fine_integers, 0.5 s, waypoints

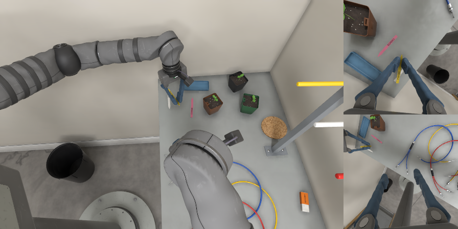R 493 -75 238, 16 26 -95, 12 -96 -24, 79. L 634 201 49, -3 -21 -98, -100 6 2, 5. Camera 387 -190 773, 23 42 -88, 84 -55 -4
49297,-7499,23829,-28763,-1382,-2567,7874,63425,20070,4940,20309,-21628,2010,501

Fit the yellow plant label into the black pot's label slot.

52924,2844,18361,-23668,1459,-6148,2416,64009,16521,11712,22670,-14492,4028,546
